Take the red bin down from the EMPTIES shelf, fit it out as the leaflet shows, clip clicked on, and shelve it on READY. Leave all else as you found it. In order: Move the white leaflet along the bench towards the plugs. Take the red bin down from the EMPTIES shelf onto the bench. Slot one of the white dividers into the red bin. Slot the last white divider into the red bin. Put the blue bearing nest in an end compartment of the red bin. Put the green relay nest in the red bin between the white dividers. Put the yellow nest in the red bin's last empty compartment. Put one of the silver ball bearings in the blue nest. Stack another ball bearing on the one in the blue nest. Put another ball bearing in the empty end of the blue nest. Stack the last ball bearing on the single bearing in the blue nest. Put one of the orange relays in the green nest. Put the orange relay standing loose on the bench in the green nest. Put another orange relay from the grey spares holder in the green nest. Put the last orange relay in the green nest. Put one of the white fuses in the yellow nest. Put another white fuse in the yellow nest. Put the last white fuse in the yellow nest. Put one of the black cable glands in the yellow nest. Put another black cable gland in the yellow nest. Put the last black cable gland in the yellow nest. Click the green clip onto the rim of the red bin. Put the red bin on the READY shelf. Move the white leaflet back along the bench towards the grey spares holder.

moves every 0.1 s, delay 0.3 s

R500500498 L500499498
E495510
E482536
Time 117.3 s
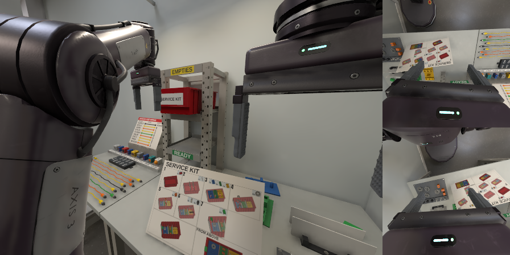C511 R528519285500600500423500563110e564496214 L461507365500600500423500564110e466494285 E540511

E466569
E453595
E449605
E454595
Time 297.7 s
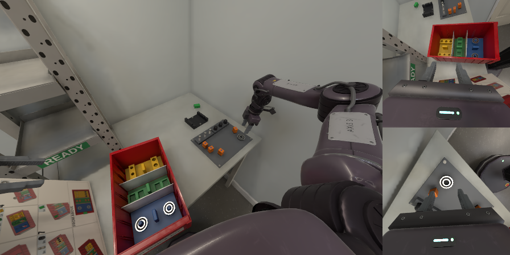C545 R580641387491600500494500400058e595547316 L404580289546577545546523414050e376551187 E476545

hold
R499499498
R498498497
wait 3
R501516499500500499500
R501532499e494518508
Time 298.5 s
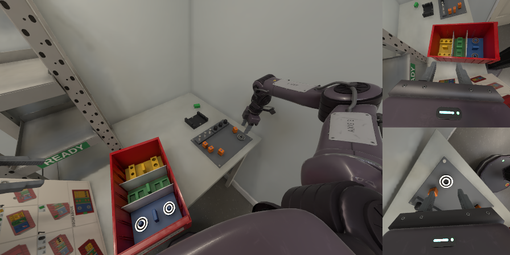C545 R579641387491600500494500400058e596547316 L404580289546577545546523414050e376551187 E476545

R501534499
R501528499
R500521499
R500517498501500500460
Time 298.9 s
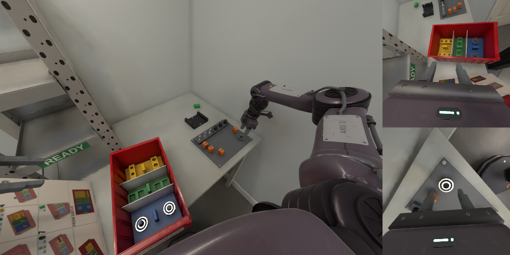C545 R580650387492600500494500400058e594551318 L404580289546577545546523414050e376552187 E476545

R500512498501500500460
R500507499500500500460
hold
hold
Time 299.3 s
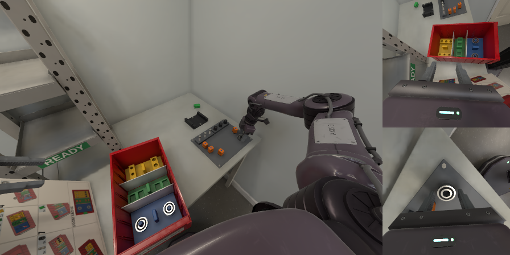C545 R580660387492600500494500400058e592556319 L404580289546577545546523414050e376551187 E476545

R500499499501500500460
R500499498501500500490
R500499498500500500490
R500499499500500500490
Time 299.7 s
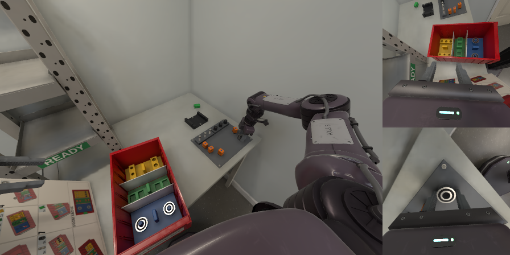C545 R580661387492600500494500400045e591557320 L404580289546577545546523414050e376551186 E476545

hold
hold
hold
hold
R500477499
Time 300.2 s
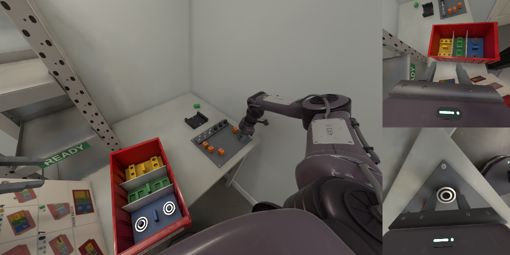C545 R580661387492600500494500400045e592557320 L404580289546577545546523414050e376551187 E476545

R499454499
R494446498
R486450495500498500500
R471460487499496500500
R457471479499495500500e502488497
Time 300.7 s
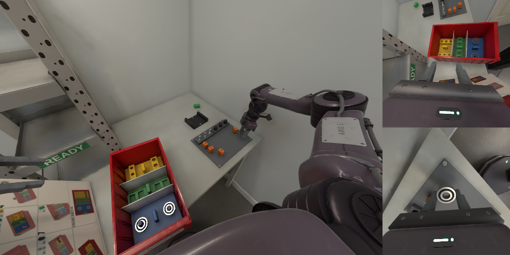C545 R579649387492600501494501400045e594553317 L404580289546577545546523414050e375551186 E476545

R452479471500495499500e503490496
R452483465500495500500
R454486462499494501500
R454489461499495501500
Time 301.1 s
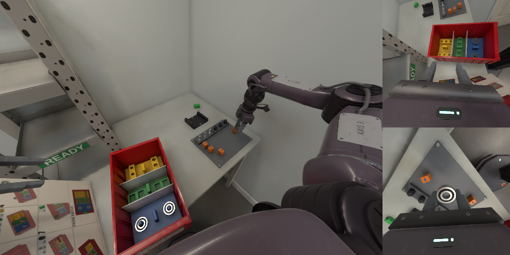C545 R565633381492600500500500400045e598547314 L404580289546577545546523414050e375551187 E476545

R454491460500495500500
R455492460500495500500e491488506
R455493459499495500500e488487509
R455493458499495501500e484490511
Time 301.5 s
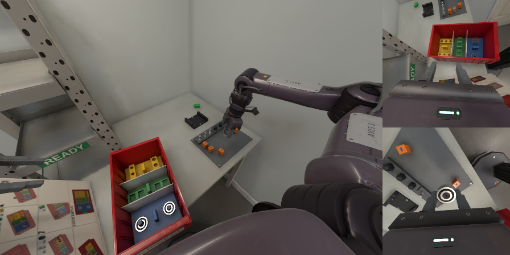C545 R544627364492600500507501400045e600546312 L404580289546577545546523414050e376551187 E476545

R456494458499495501500e480488513
R457494458500496501500e474483514
R457496458500496500500e470483516
R457497458500495500500
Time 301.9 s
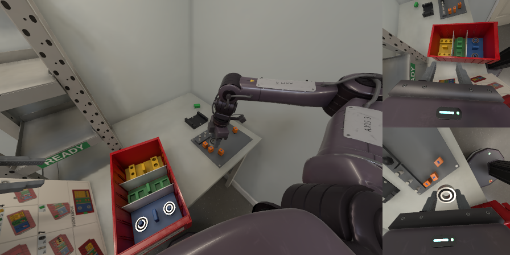C545 R524625346492600499515500401045e596541315 L404580289546577545546523414050e376551187 E476545

R456497457499495501500
R457497457499495501500
R458498457500495500500e451491515
R458499457500496500500e447491512
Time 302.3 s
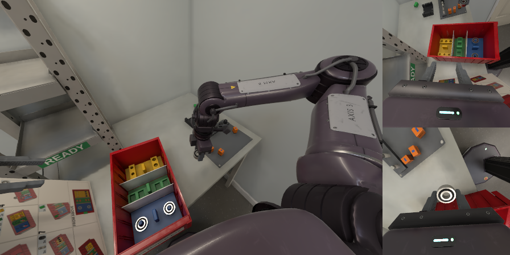C545 R505623328493600499522501402045e583535322 L404580289546577545546523414050e376551187 E476545

R458499457499496501500e445494507
R458500457499495501500
R459502457500495501500
R460503457500495501500
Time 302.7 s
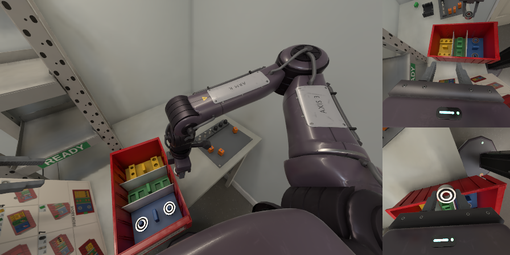C545 R486623309493600498529500404045e562531328 L404580289546577545546523414050e376551187 E476545

R460505457500495500500e441502489
R461507458500494500500e442503483
R466511463500495501500e452507483
R473513470500496501500
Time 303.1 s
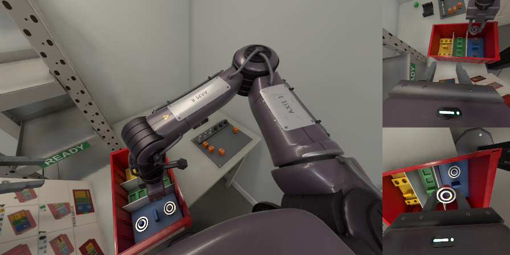C545 R467624290493600497536500407045e536532328 L404580289546577545546523414050e376551187 E476545

R484511481500496501500
R492509489
R497506495
R500502498500499500500
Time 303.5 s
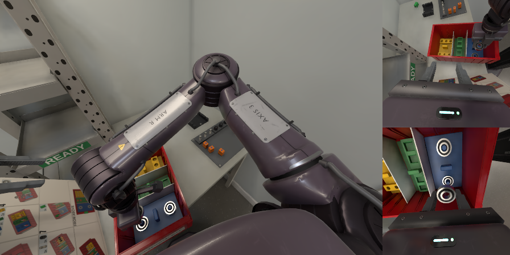C545 R453629275493600497543500410045e514534321 L405580289546577545546523414050e377551188 E476545

R501500499
hold
R501499499
hold
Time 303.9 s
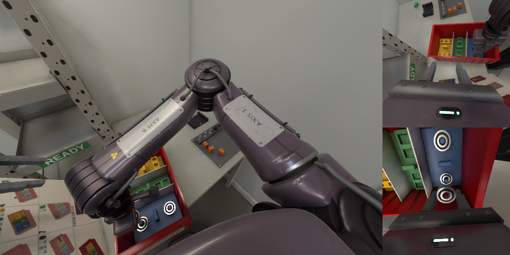C545 R451632273493600497544500410045e510536319 L405580289546577545546523414050e376551187 E476545

hold
hold
R502499500
R503500501
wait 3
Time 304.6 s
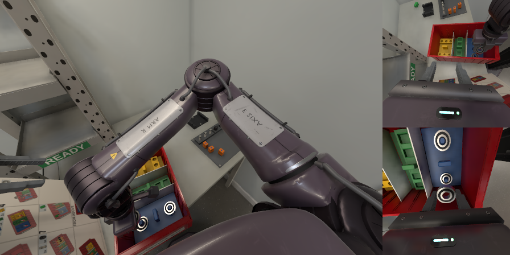C545 R451632273493600497544500410045e510536319 L404580289546577545546523414050e376551187 E476545

R502512499
R502525498
R501530499
R501529500
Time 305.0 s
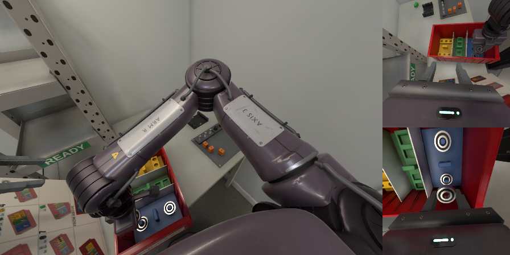C545 R451632273493600497545500410045e510536319 L404580289546577545546523414050e376551187 E476545

R502523499
R502517499e496509499
R502514499e496506498
R502514499e496507498
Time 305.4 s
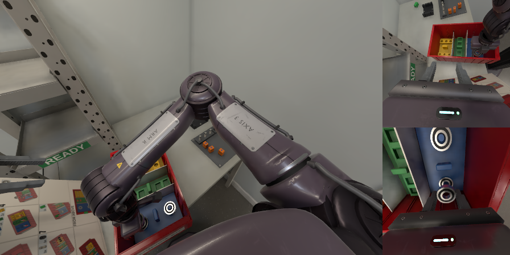C545 R452645273493600496545500410045e507544319 L404580289546577545546523414050e376551187 E476545

R501514500
R501512500
R501507499
hold
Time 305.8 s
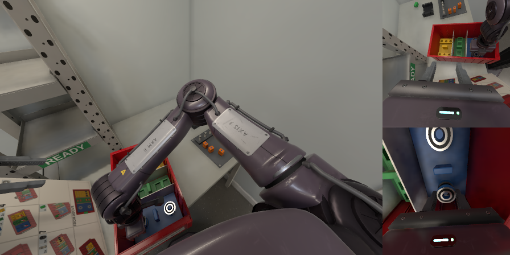C545 R452652273493600496544500410045e505548318 L404581289546577545546523414050e376551187 E476545

hold
R502500500500500500512
hold
hold
hold
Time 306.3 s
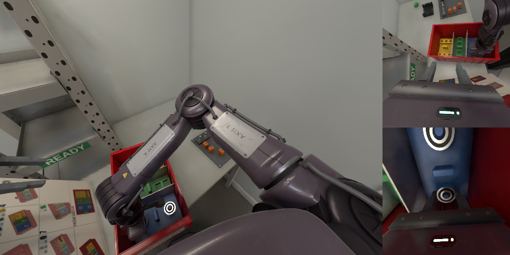C545 R452656273493600496544500410045e505550318 L404581289546577545546523414050e376551187 E476545

hold
R501499499
R501495499
R501476499
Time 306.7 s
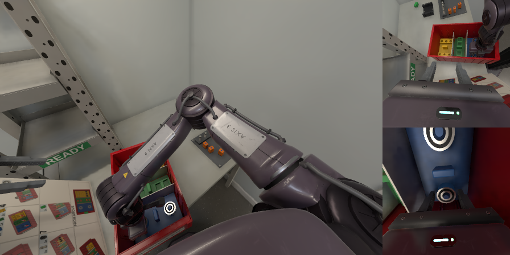C545 R452656273493600496545500410057e505550318 L404581289546577545546523414050e376551187 E476545

R501456500
R504448503500496500500e513467503
R510448508501490499500
R521455520502480499500
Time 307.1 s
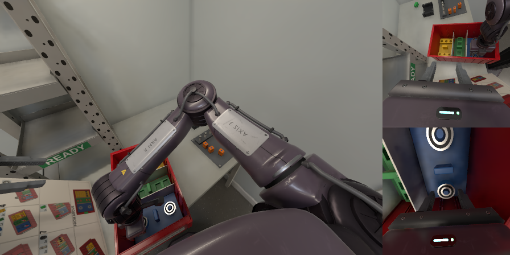C545 R452649273493600496544500410057e506548318 L405581289546577545546523414050e377551187 E476545

R533465532502472498482
R541476540502470497500
R544486543501470497500e549480509
R544493544501471498500e550484506
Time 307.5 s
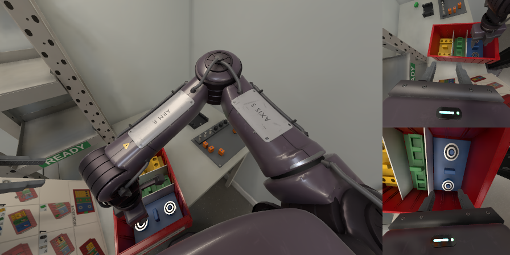C545 R458628280494600497563501423057e515533321 L405580289546576545546523414050e377551188 E476545

R544495544501472498500e548488503
R544497543501472497500e546492501
R544500543501473497500e543496499
R545502544501474497500e540496496
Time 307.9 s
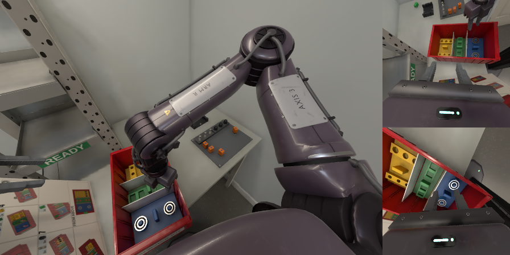C545 R476622299499600498591500458039e537523325 L404580289546577545546523414050e376551187 E476545

R545502545500474498500e539498494
R545503545500473498500e534500493
R544505544500474497500e531507496
R544505543500474497500e528513497
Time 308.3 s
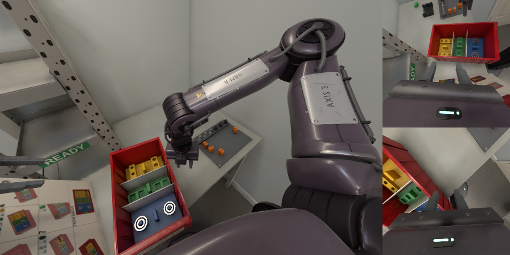C545 R495623319503600499600497498039e558521325 L404580289546576545546523414050e376551187 E476545

R544506544499474497500
R543507544499474497500e521512497
R544507543499474497500e517513498
R544508543499474497500e513512499
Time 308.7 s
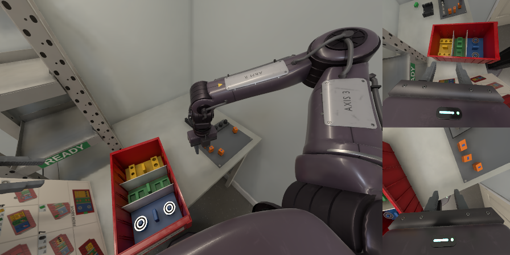C545 R514625339507600500593494537039e573523322 L404580289546577545546523414050e376551187 E476545

R543508544499474497500e508512501
R543509544498473497500e505512502
R543510543498473497500e502515504
R543511543498473497500e499517506
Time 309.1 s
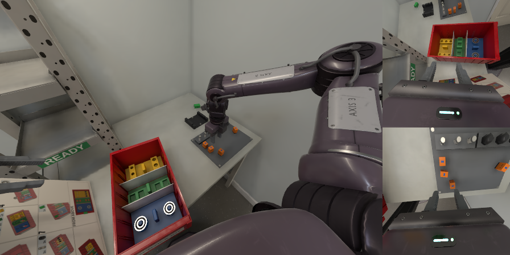C545 R533628358511599501571492570039e582529320 L404580289546577545546523414050e376552187 E476545

R542511543497473497500e493518509
R542512543497472496500e487518511
R540513541497471496500e481517513
R534513536497472497500e479518513
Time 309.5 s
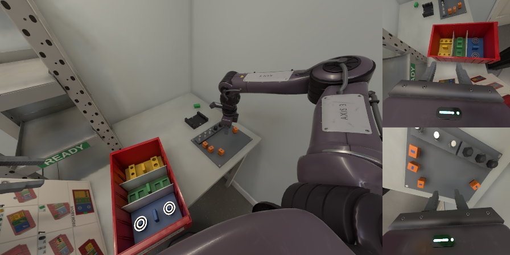C545 R553633378515599502537493593039e584535322 L404580289546577545546523414050e376551187 E476545

R527511529497474497500e478518512
R517508518498481497500e482515509
R507505509499488498500e486508506
R503503504500493499500e490505504
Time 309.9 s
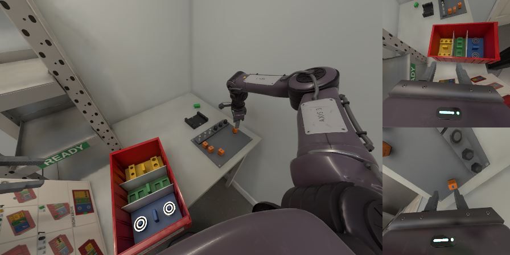C545 R570639395518598503495498600039e578543326 L404580289546577545546523414050e376551186 E476545

R501500501500497500500
hold
R500500499
R500500499
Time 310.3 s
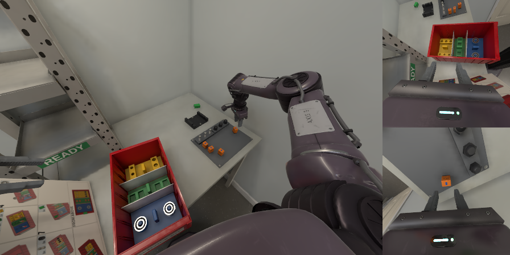C545 R574642400521598504478500598039e573546328 L404580289546577545546523414050e376551186 E476545

hold
hold
hold
R500499498
R499499497
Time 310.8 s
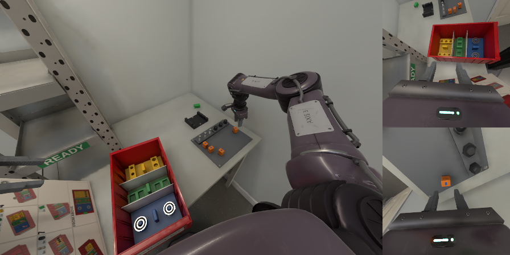C545 R573642400520598504478500598039e573547328 L404580289546577545546523414050e376551186 E476545

hold
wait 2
R500510499500499500500
R499521499
R500523499
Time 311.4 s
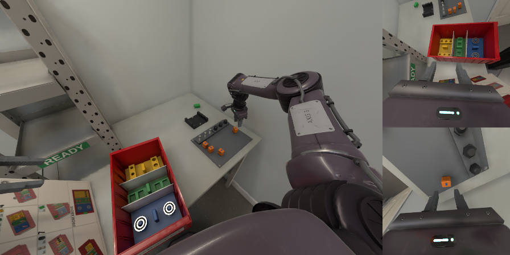C545 R573642400520598504478500598039e573546328 L404580289546577545546523414050e376551187 E476545

R500520499501500500500
R500517498
R501513498501500500461
R501509498
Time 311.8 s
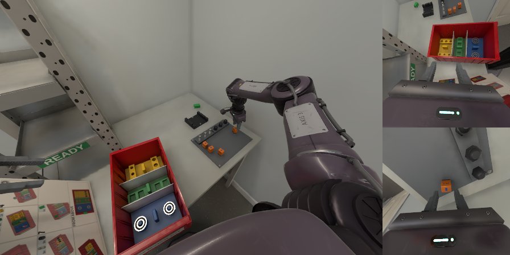C545 R573649400520598504477501597039e571550329 L404580289546577545546523414050e376551187 E476545

R500505499500500500500
hold
hold
hold
